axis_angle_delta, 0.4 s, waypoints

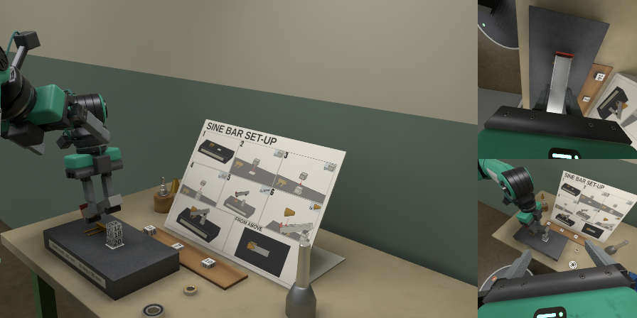R 450 -77 1147, 43 64 -63, 90 -38 23, 110. L 471 140 943, 9 -15 -98, 83 56 -1, 30. Base. Camera 555 -829 1343, 22 93 -30, 98 -22 2

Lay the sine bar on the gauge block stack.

right position: 0.0 0.0 0.0; rotation: 0.35 -0.94 -0.05 0.1
left position: 0.0 0.0 -0.6; rotation: 0.70 -0.71 -0.08 0.1; gripper: 1.7
base: 0.0 0.0 0.0
